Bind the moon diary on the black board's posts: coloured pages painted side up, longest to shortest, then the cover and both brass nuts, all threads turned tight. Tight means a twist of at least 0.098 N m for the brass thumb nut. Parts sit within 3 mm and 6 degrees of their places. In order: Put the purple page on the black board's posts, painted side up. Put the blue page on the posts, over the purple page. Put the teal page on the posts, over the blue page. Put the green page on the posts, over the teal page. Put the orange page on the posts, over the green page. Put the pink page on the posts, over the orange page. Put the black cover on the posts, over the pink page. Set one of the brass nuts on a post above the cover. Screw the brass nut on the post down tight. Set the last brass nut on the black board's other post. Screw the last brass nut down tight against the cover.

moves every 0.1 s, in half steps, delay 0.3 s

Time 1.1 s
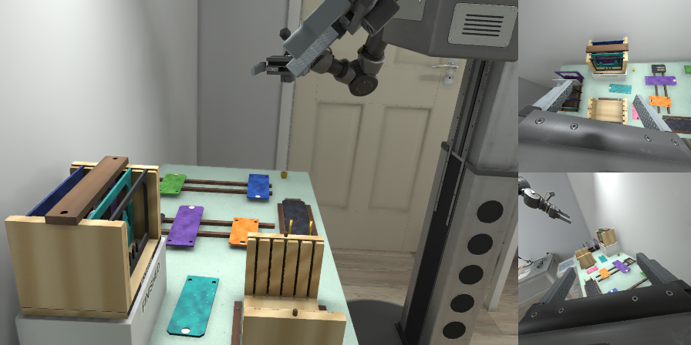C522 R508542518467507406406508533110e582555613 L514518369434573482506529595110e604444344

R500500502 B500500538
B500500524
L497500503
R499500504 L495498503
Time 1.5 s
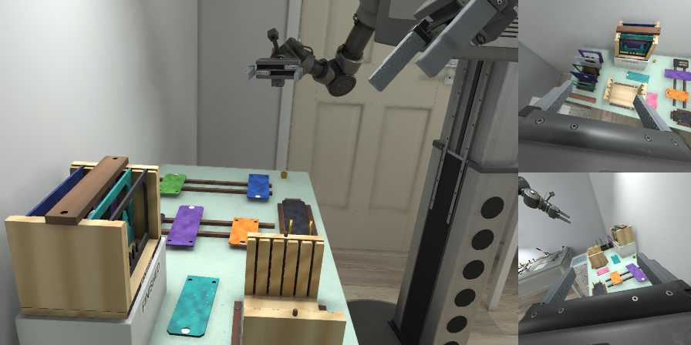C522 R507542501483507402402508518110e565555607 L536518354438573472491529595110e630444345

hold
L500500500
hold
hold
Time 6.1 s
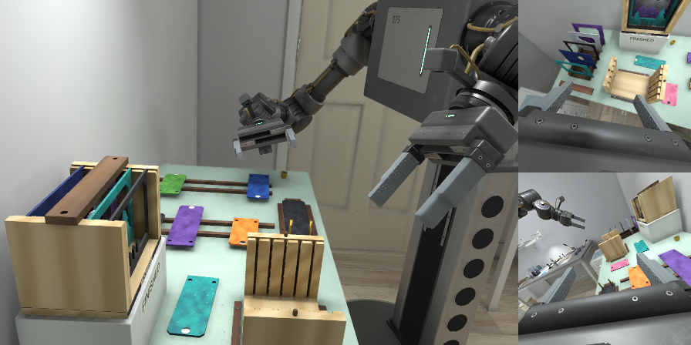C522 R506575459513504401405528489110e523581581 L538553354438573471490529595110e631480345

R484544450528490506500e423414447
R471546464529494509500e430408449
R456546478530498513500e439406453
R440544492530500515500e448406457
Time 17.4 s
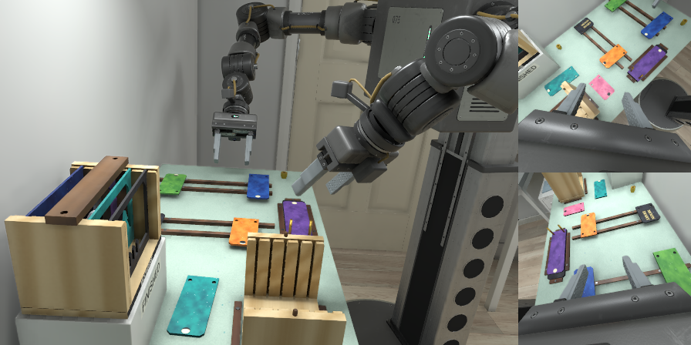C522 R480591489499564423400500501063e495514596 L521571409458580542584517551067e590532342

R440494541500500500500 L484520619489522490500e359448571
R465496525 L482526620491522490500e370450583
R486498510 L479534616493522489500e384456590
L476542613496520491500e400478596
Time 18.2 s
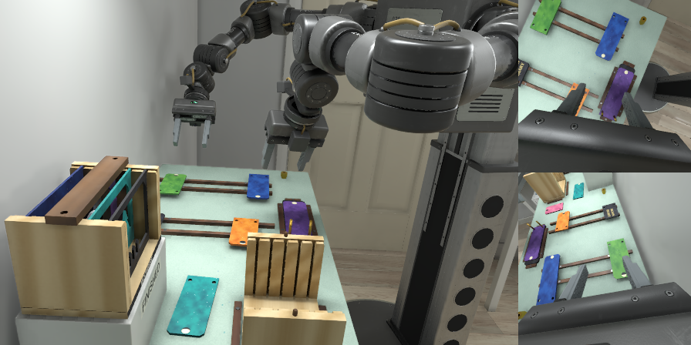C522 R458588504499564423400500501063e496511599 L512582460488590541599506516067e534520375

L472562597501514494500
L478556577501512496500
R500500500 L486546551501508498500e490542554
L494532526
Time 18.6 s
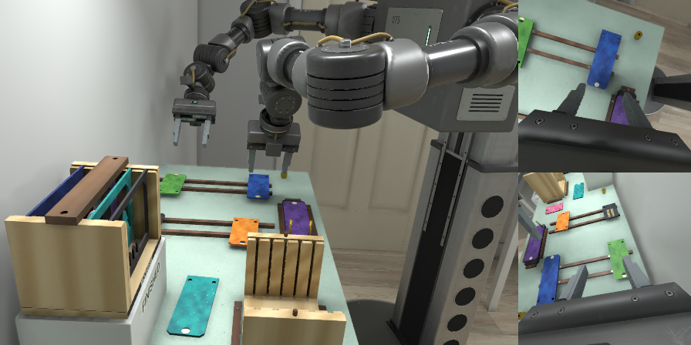C522 R458588504499564423400500501063e496511599 L506595481498591542600501503067e523528397

L498516509
hold
hold
hold
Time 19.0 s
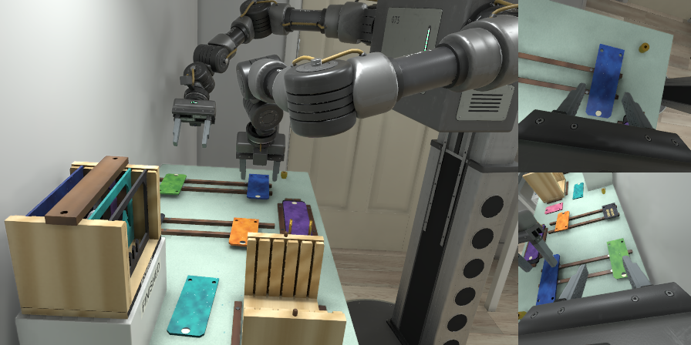C522 R458588504499564423400500501063e496511599 L503603491502591542600499498067e522534405

hold
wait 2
L502516500
L502530500500500500492
L502532500
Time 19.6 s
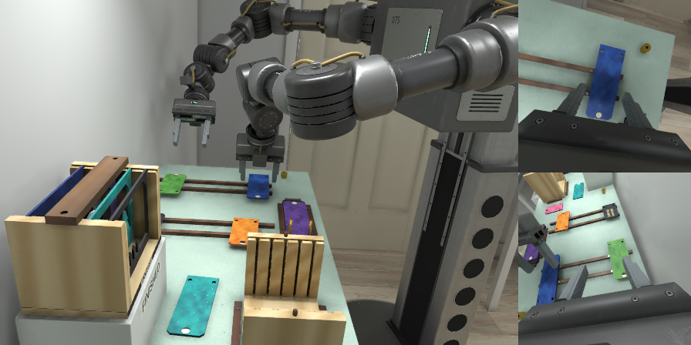C522 R458588504499564423400500501063e496511599 L503603491502591542600499498067e522534405

L500526500
L500514500
L500504500
L500504500500500500493
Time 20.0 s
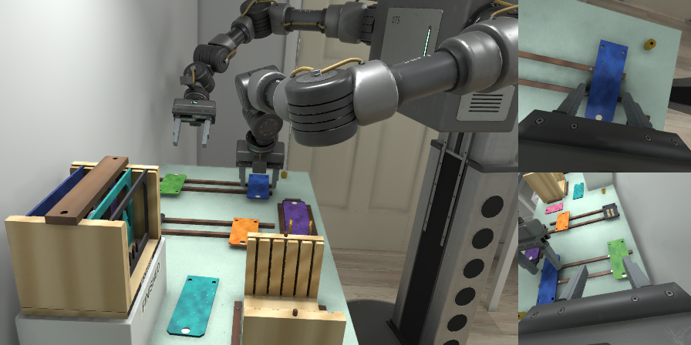C522 R458588504499564423400500501063e496511599 L503609491502591542600499498059e523538405

hold
hold
hold
hold
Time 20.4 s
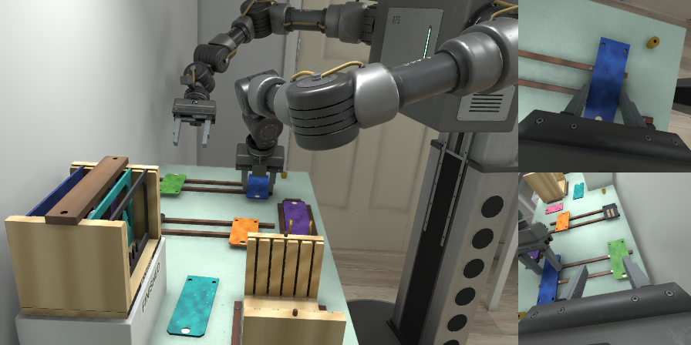C522 R458588504499564423400500501063e496511599 L503609491501590543600500498054e523538405

hold
L502478500
L503448497500494498500
L502408491500474500500
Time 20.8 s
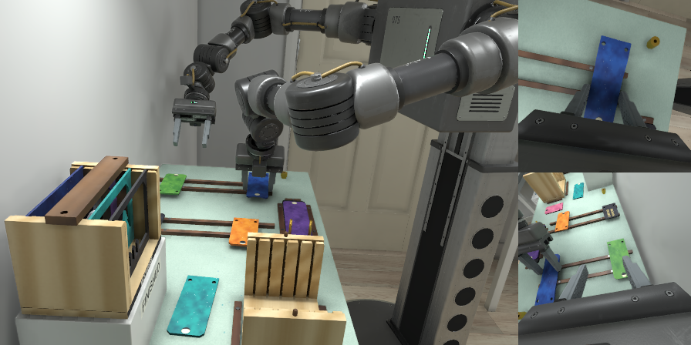C522 R458588504499564423400500501063e496511599 L503609491501590543600500498053e523538405

L504388483500452500500
L505380476500434500500e492410475
L506386472500426500500e490374484
L504388472500424500500e493338504
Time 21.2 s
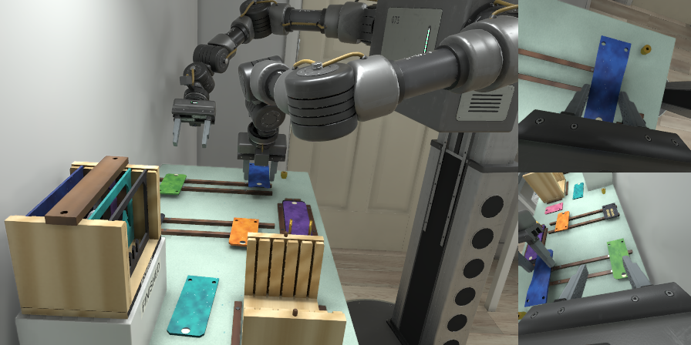C522 R458588504499564423400500501063e496511599 L503596490496590542599500511053e522529401

L506396474500424498500e501328522
L506400474500422498500e513324538
L506414472500422498500e525340552
L503428470500422500500e534352564
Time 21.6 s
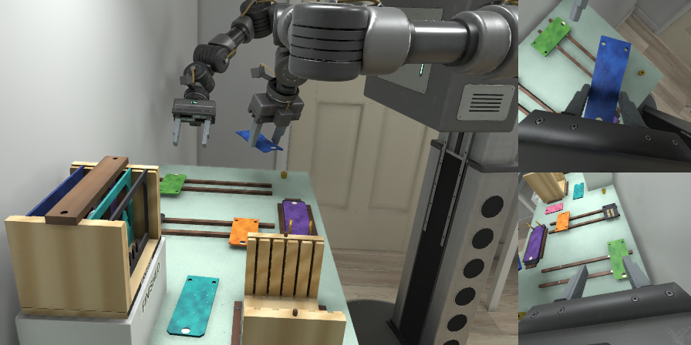C522 R458588504499564423400500501063e496511599 L504572484475590534580500560053e521498401

L505446470500422500500e536376572
L506466472500422500500e535400576
L504484472500422498500e534418582
L503506470500422498500e526446582
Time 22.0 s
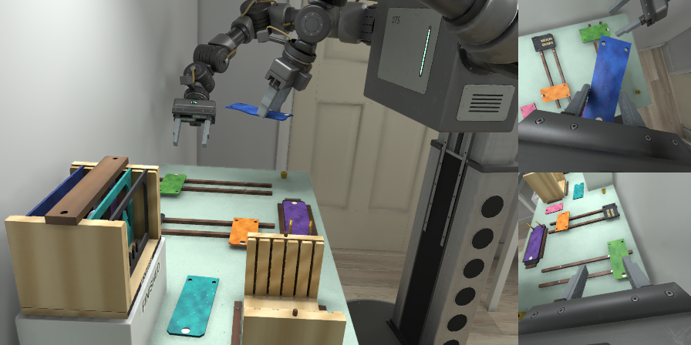C522 R458588504499564423400500501063e496511599 L505555478460590516536500593053e527467413

L503522470500422500500e508482576
L506542472500424500500e498502577
L506560472500424500500e489520573
L505580470500422500500e472550562
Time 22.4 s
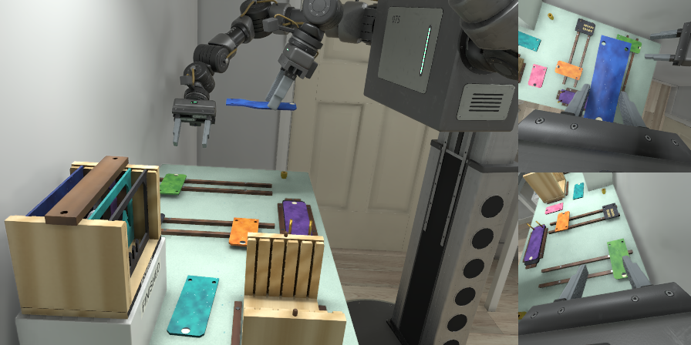C522 R458588504499564423400500501063e496511599 L506553472459591492479500598053e532456430

L506592472500422500500e460576547
L505600470500422500500e457590533
L505604470500424500500e460598520
L505606470500426500500e463602507
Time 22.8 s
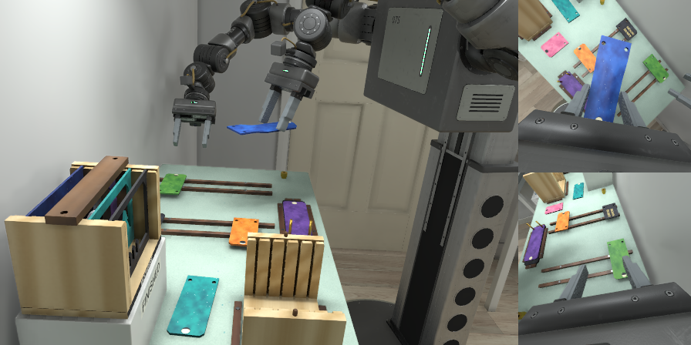C522 R458588504499564423400500501063e496511599 L508567466470591471430500571053e527465443

L506602474500430500500
L504580481500446500500
L503554487500468500500
L502530493500484502500
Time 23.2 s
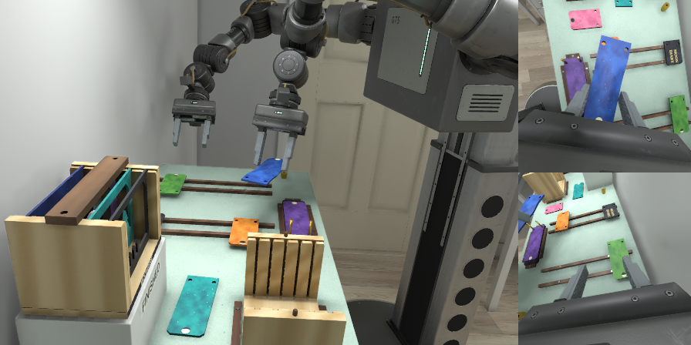C522 R458588504499564423400500501063e496511599 L509590459490591459403500523053e519486445

L501514498500494502500
L500502500500498500500
L500500500
hold
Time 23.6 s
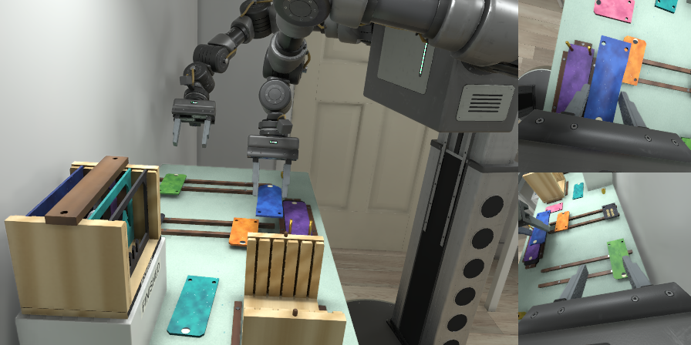C522 R458588504499564423400500501063e496511599 L509600457499591458400500501053e517494444

hold
hold
hold
hold
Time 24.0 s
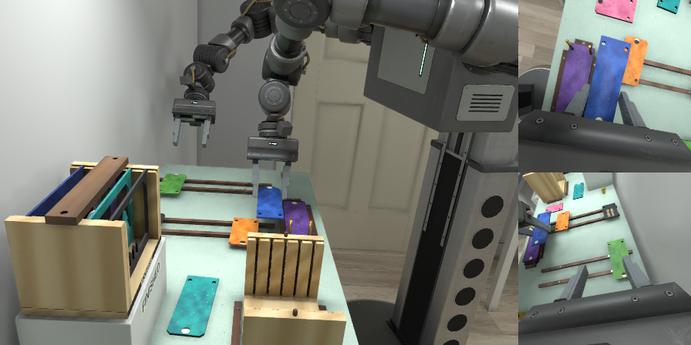C522 R458588504499564423400500501063e496511599 L509600457500591458400500501053e517495444

L515500503
L533502502
L552502504500500502500
L561502504
L555502505e500500508
L542504504500498500500e500500510
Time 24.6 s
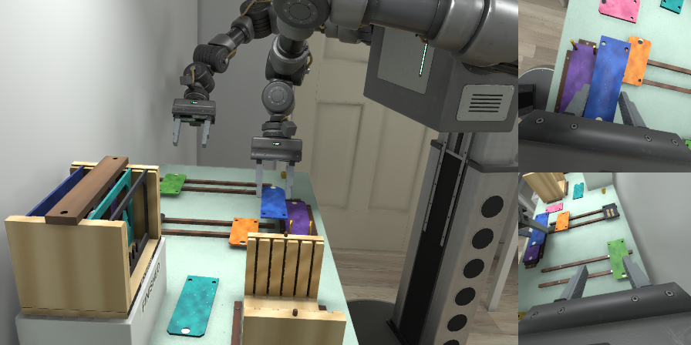C522 R458588504499564423400500501063e496511599 L513601458499591458400500501053e517495444

L525502502
L515502501
L504504501
L502508501
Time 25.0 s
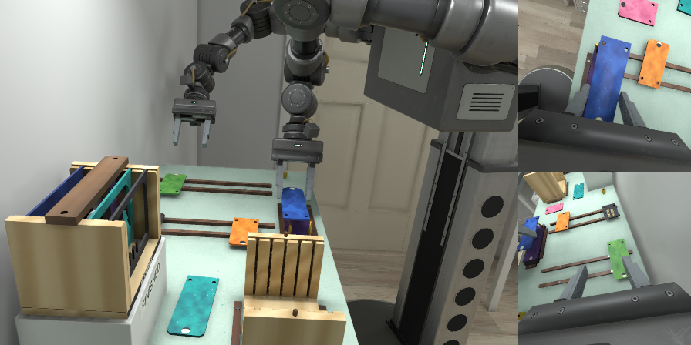C522 R458588504499564423400500501063e496511599 L524601459499591458400499500053e517495446

L500510500
L500510498
L500510498
L500512500
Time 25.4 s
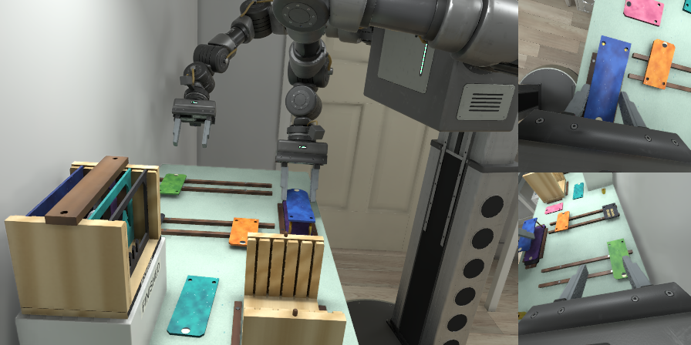C522 R458588504499564423400500501063e496511599 L525602459499591458400499500053e517497446

L500518500
L500520500
L500520500
L502518500
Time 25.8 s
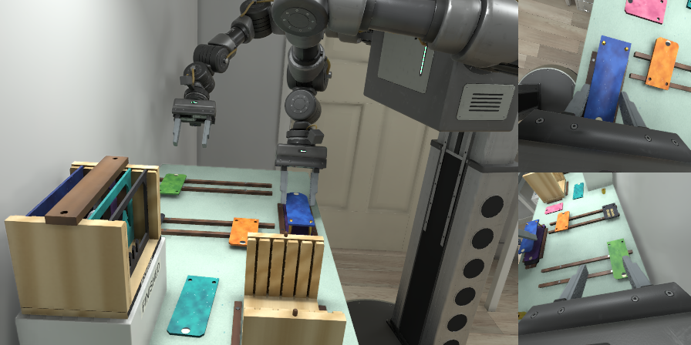C522 R458588504499564423400500501063e496511599 L525605459499591458400499500053e516499446

hold
L500502500
hold
hold
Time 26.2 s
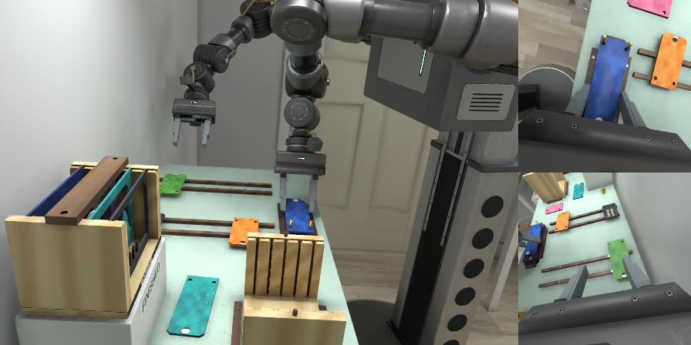C522 R458588504499564423400500501063e496511599 L525609459499591458400499500053e516503447

L500500500500500500511
hold
hold
hold
L502496500
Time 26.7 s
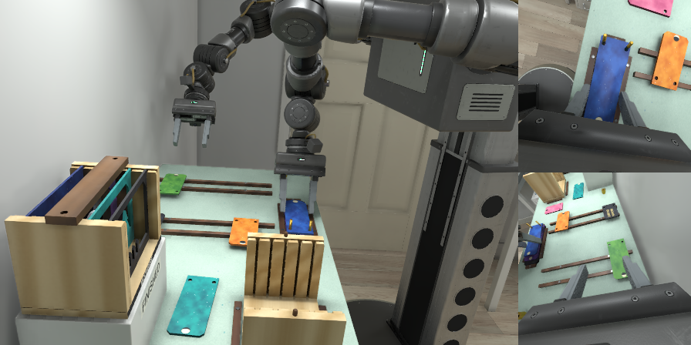C522 R458588504499564423400500501063e496511599 L525609459499591458400499500057e516503447

L500476498
L494456491
L475446463498502500500
L455450433496502499503
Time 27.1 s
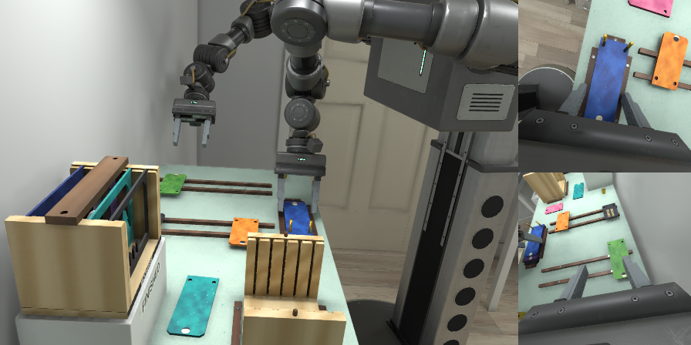C522 R458588504499564423400500501063e496511599 L525607459499591458400499500064e516501447

L437470410494502499500e502458432
L430492400494502499500
L427502396492504500500
L427504396492504500500
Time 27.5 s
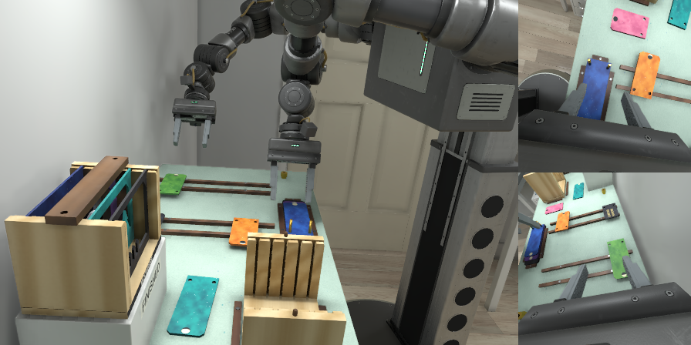C522 R458588504499564423400500501063e496511599 L516598446499590456400499501067e517491436

L427504396492504500500
L427504396492504500500e504502456
L427504396494504501500e503512454
L428504398494504501500e503526446
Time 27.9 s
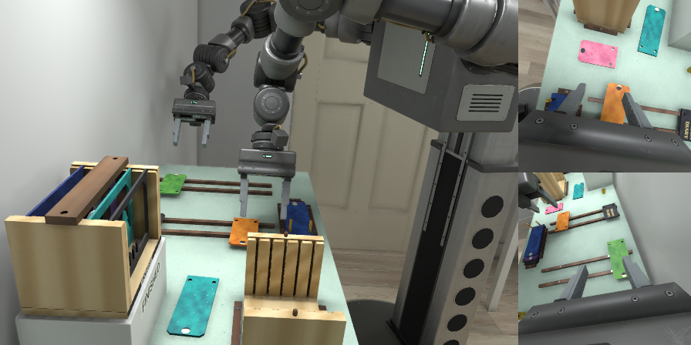C522 R458588504499564423400500501063e496511599 L501598424498587451400500504067e517491422

L430510400492502502500e503542446
L437518408492502502500e502550458
L456528437494502501500e501554471
L475530465e501548479
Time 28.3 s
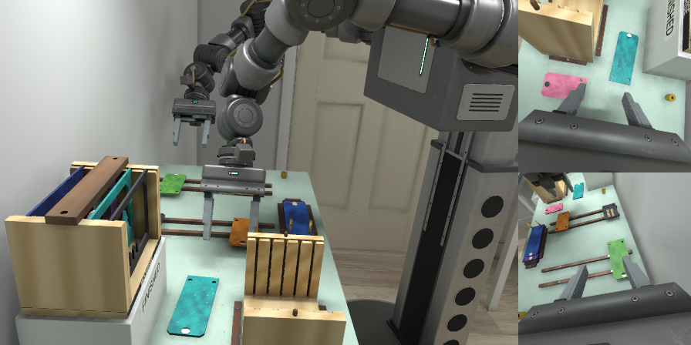C522 R458588504499564423400500501063e496511599 L486600402497585447400500506067e518496412

L491520490
L498508499
hold
hold
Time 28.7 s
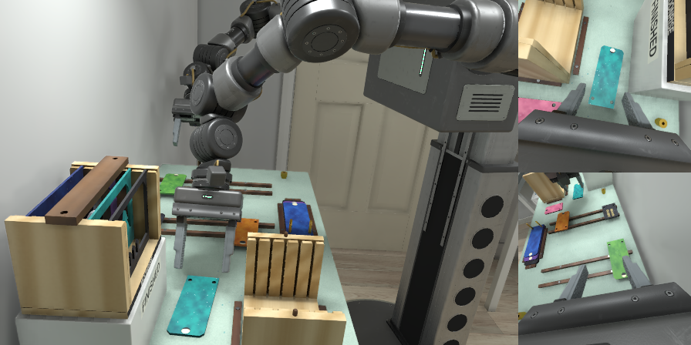C522 R458588504499564423400500501063e496511599 L480605393497583445400500507067e518505407

hold
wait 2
L500514500500502500500
L500528500
L500532502
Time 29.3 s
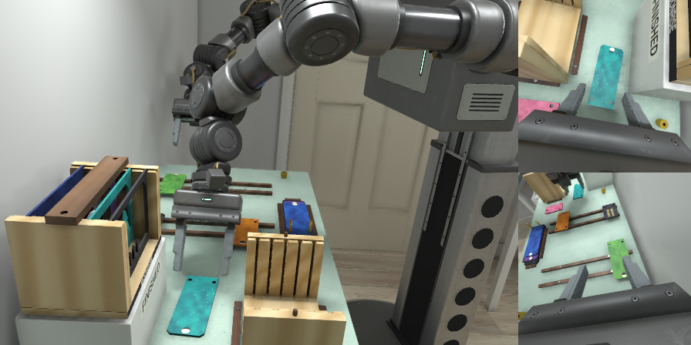C522 R458588504499564423400500501063e496511599 L479605393496583445400500507067e518506407

L500526502
L500516500e500520498
L500504500
hold
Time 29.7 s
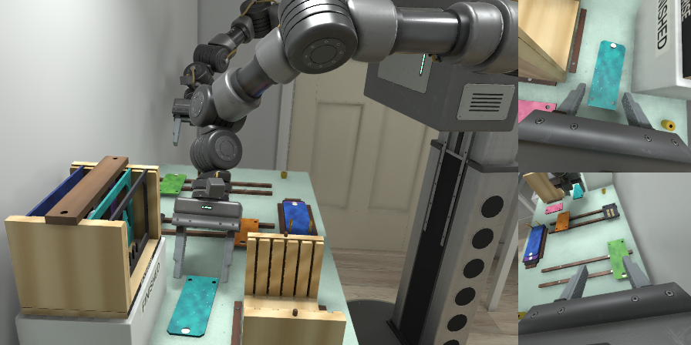C522 R458588504499564423400500501063e496511599 L479610393496583445400500508067e518510408

L500500500500500500485
hold
hold
hold
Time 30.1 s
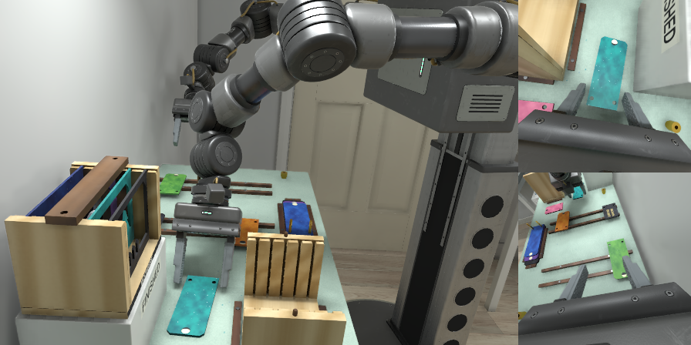C522 R458588504499564423400500501063e496511599 L479612393496583445400500508067e518512408

hold
hold
L500500500500494500500
L500500500500488500500
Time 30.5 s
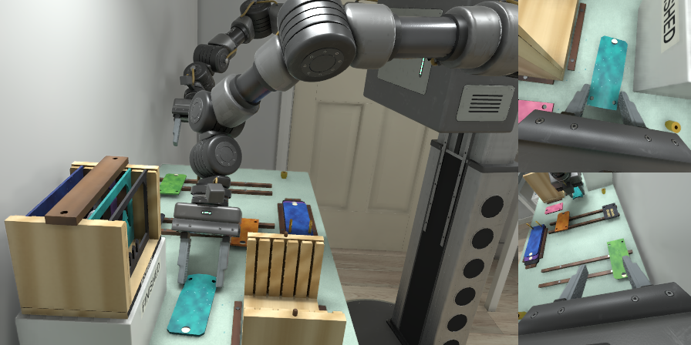C522 R458588504499564423400500501063e496511599 L479612393496583444400500508052e518512408

L500500500500480500500
L500500500500472500500
L500500502500470500500
L500500502500472500500
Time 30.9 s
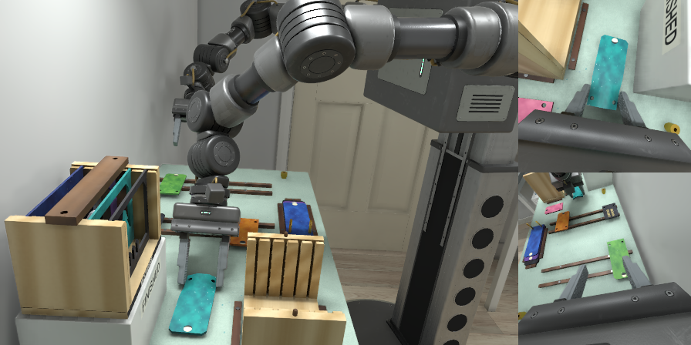C522 R458588504499564423400500501063e496511599 L479612393499583444400500502052e518513410

L500500500500478500500
L500500498500486500500
L502500500500494500500
L502500500500498500512
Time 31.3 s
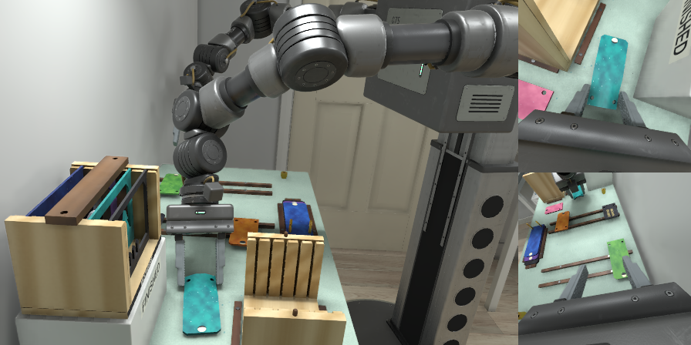C522 R458588504499564423400500501063e496511599 L479612394511583446402500481052e517518415

hold
hold
hold
L500496500
